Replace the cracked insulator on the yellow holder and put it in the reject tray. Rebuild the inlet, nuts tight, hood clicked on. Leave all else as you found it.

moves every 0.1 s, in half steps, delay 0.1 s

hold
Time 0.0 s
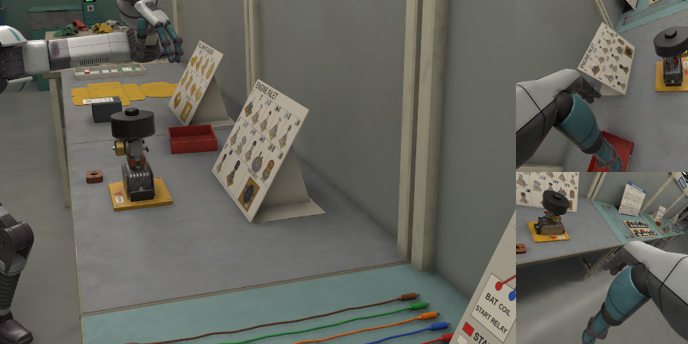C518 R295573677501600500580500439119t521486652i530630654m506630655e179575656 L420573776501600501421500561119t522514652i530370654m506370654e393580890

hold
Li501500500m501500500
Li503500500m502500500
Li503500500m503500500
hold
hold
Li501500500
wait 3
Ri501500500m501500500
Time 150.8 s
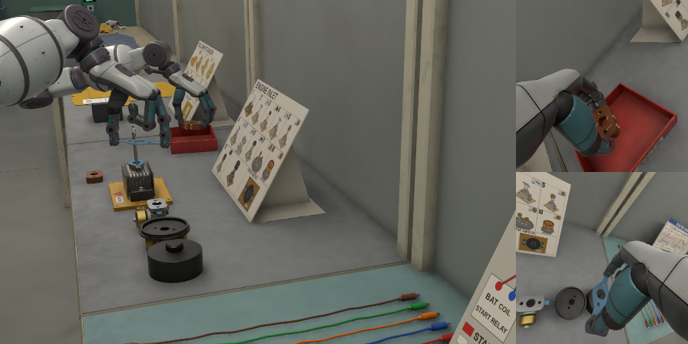C518 R435589596500600500597500476063t521501653i521613655m509556578e351557504 L443632804500600500402500522061t521483653i534402655m509402655e308606821

L500502500
L500516500
L499532498e494506500
L499552498e491512498
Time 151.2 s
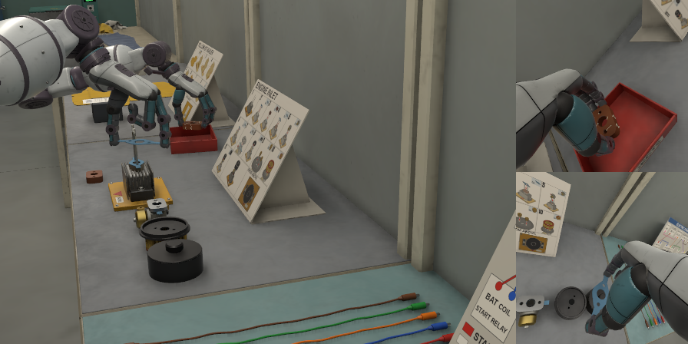C518 R435589596500600500597500476063t521501653i521613655m509556578e351557504 L443633804500600501402500522061t521483653i534402655m509402655e308606821

L500558500
L500552500t502485499m500508498
L500534500
L500516500
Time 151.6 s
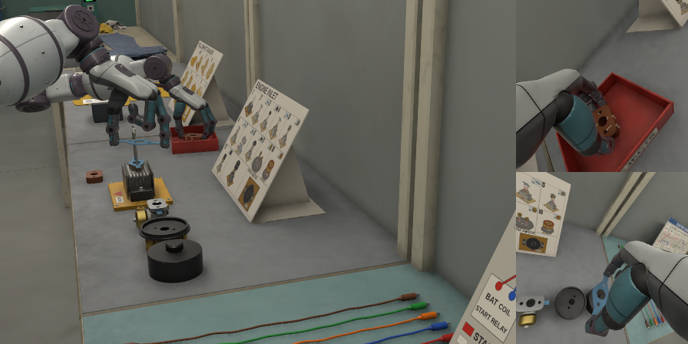C518 R435589596500600500597500476063t521501653i521613655m509556578e351557504 L443644804500600501402500522061t521483653i534402655m509402655e306609820

hold
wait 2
L500502500t501492500i499503500m500503500
L500498500t500499500i500500501m500500501
Lt500501500i500499500m500499500
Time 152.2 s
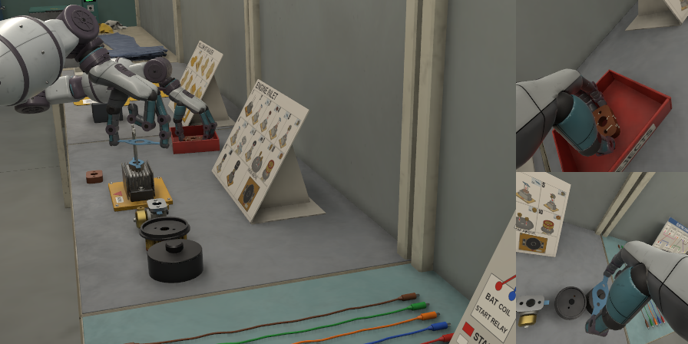C518 R435589596500600500597500476063t521501653i521613655m509556578e351557504 L443646804500600501402500522061t522484653i534402655m509403654e306610820

hold
Lt500501500i500499499m500499499
Lm500498500
Lt500504500i500496500m500495500
Lm500494500
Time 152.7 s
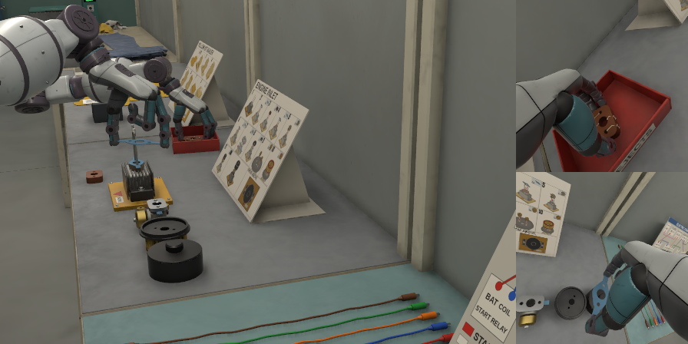C518 R435589596500600500597500476063t521501653i521613655m509556578e351557504 L443646804500600501402500522065t522486654i534400654m509401654e306610820

Lt500503500
L500498500t500501500i500498500m500496500
L500486500t500503500i500495500m500493500
L500468500t500506500i500492500m500489500
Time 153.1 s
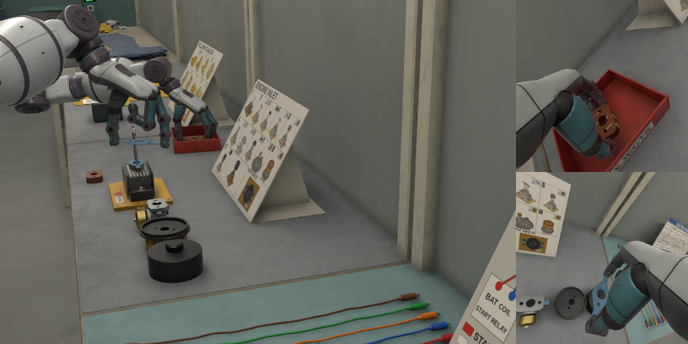C518 R435589596500600500597500476063t521501653i521613655m509556578e351557504 L443646804500600501402500522073t522490654i534397655m509396654e306610820

L498442494500502500500m499489500
L490426486500506500500
L471438460500516500500m500501500
L450462434500526500500m500504500
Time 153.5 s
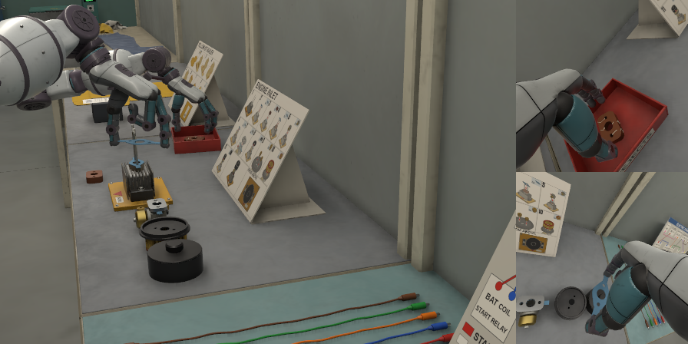C518 R435589596500600500597500476063t521501653i521613655m509556578e351557504 L442635803500600501403500524088t522495654i534389655m509384654e307606821

L433480410500534500500e464492513
L425486400499538502500m500502500e462492514
L419490393499542502500
L418492391499544502500
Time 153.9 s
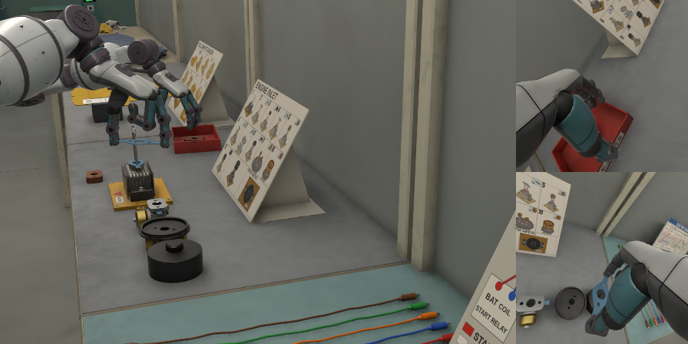C518 R435589596500600500597500476063t521501653i521613655m509556578e351557504 L430629786501600502411500545087t522496653i534389655m509388654e300604824

L420490391497544503500
L418492391497542503500
L418492391497542503500
L418492391499542502500
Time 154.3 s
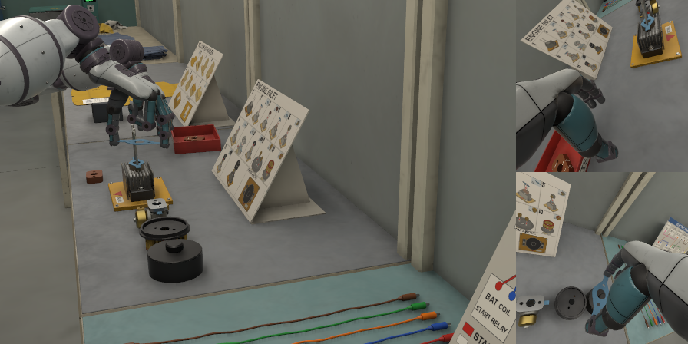C518 R435589596500600500597500476063t521501653i521613655m509556578e350557504 L412627763501600502429500570087t522496653i534389655m509388654e295605825

L420492391499544502500e507506496
L420492391497544503500
L418490391497542503500
L421494392497540503500
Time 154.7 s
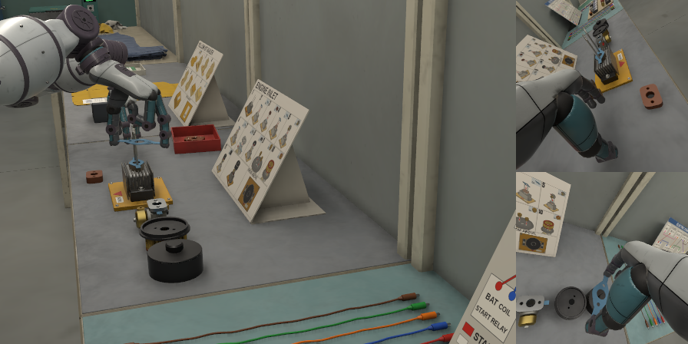C518 R435589596500600500597500476063t521501653i521613655m509556578e351557504 L395625741502600502453499588087t522496653i534389655m509388654e296606824

L431500408499536502500
L447510429499528502500
L468524457499518502500
L486534479
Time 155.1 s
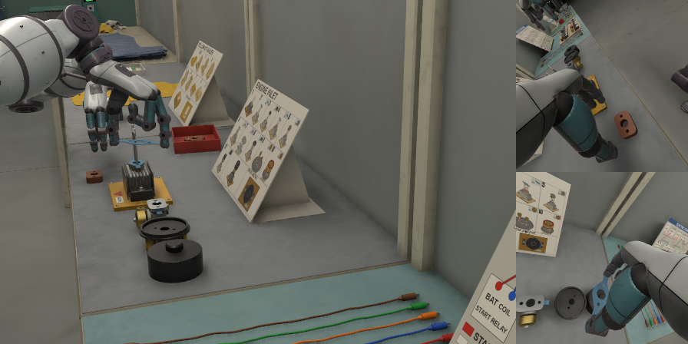C518 R435589596500600500597500476063t521501653i521613655m509556578e351557504 L381625722502600501477499597087t522496653i534389655m509388654e301610821

L497524495498502501500
hold
hold
hold
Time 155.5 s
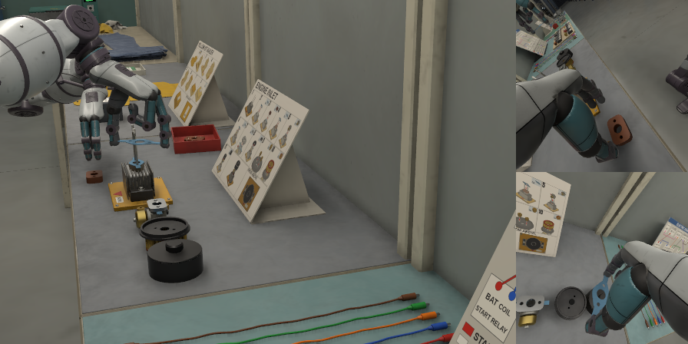C518 R435589596500600500597500476063t521501653i521613655m509556578e351557504 L379630720501600501480500598087t522496653i534389655m509388654e301613820

L498518499
L495538497
L495562497
L498576499500502500500t500499500i500502500m500502500e475518498
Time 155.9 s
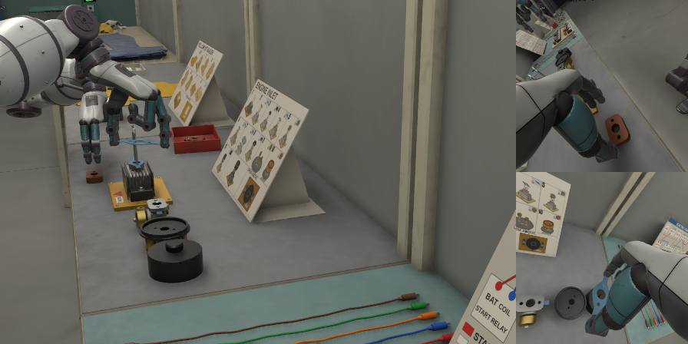C518 R435589596500600500597500476063t521501653i521613655m509556578e350557504 L378633719501600500480500598087t522496653i534389655m509388654e299614820

L498566501t500496500i500505500m500505500e477516498
L498544501i500505500m500505500
L500520500t500496500i500505500m500505500
Lt500496500m500504500
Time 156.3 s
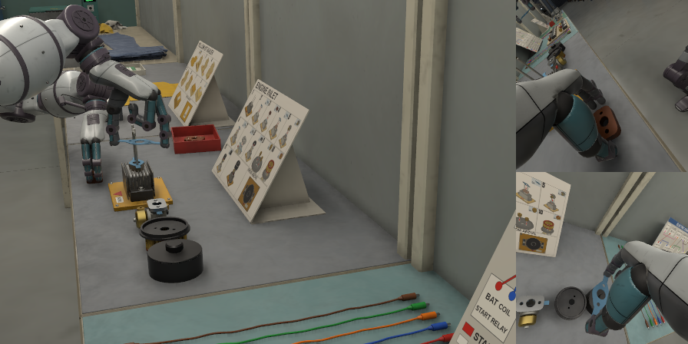C518 R435589596500600500597500476063t521501653i521613655m509556578e350557504 L378646719500600500481500598080t522493653i534393655m509392654e295618819

hold
L500500500t500499500i500501500m500501500
Lt500495500i499504500m500503500
Lt499498500i500503500
